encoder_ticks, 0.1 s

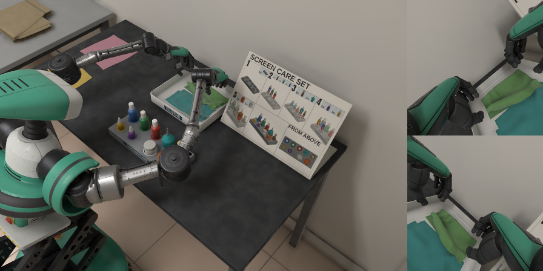R joints 121 44 -78 72 79 -62 21, 769 -223 102, 15 11 -98, 97 17 17, 32, tips 15 23 125, 21 70 125, 4 70 125, -12 71 121, -28 73 110. L joints 125 1 -86 43 76 -58 34, 789 -67 98, 13 -14 -98, -96 24 -17, 32, tips 15 -24 125, 21 -70 126, 4 -71 126, -13 -71 122, -27 -73 109. Torso joints 61. Base. Camera -159 -912 1124, 52 41 -75, 62 -78 1
3423,2546,1156,2868,2943,1346,2291,32,15,23,125,21,70,125,4,70,125,-12,71,121,-28,73,110,3474,2058,1067,2532,2917,1392,2430,32,15,-24,125,21,-70,126,4,-71,126,-13,-71,122,-27,-73,109,61,0,0,2048

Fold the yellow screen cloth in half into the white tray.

3425,2545,1157,2867,2943,1344,2291,32,15,24,125,21,70,125,4,70,125,-12,70,121,-28,72,110,3477,2056,1069,2528,2918,1389,2427,32,15,-24,125,21,-70,126,4,-71,126,-13,-71,122,-27,-72,109,61,0,0,2048
